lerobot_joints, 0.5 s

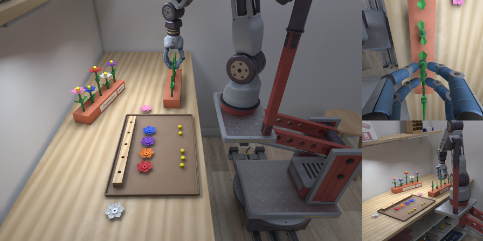R joints 36 7 132 0 41 -34, 596 -216 141, 0 0 -100, 100 -5 0, 15, tips 18 -14 146, 18 17 147, -18 12 146, -18 -13 146. Torso joints 358. Base. Camera 576 927 658, -1 -80 -60, -100 1 1
{"j1.pos": 36.2, "j2.pos": 7.4, "j3.pos": 132.3, "j4.pos": 0.1, "j5.pos": 40.6, "j6.pos": -33.6, "grip.pos": 12, "thumb_x.pos": 18.4, "thumb_y.pos": -14.4, "thumb_z.pos": 146.5, "index_x.pos": 18.4, "index_y.pos": 16.7, "index_z.pos": 146.9, "middle_x.pos": -18.4, "middle_y.pos": 12.4, "middle_z.pos": 145.9, "ring_x.pos": -18.4, "ring_y.pos": -13.0, "ring_z.pos": 145.8, "t1.pos": 357.5, "forward.pos": 0.0, "left.pos": 0.0, "turn_left.pos": 0.0}

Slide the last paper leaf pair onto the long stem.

{"j1.pos": 36.2, "j2.pos": 6.4, "j3.pos": 131.7, "j4.pos": 0.1, "j5.pos": 42.1, "j6.pos": -33.6, "grip.pos": 16, "thumb_x.pos": 18.4, "thumb_y.pos": -17.0, "thumb_z.pos": 146.6, "index_x.pos": 18.4, "index_y.pos": 18.5, "index_z.pos": 146.8, "middle_x.pos": -18.4, "middle_y.pos": 13.9, "middle_z.pos": 145.9, "ring_x.pos": -18.4, "ring_y.pos": -14.6, "ring_z.pos": 145.8, "t1.pos": 357.5, "forward.pos": 0.0, "left.pos": 0.1, "turn_left.pos": 0.0}
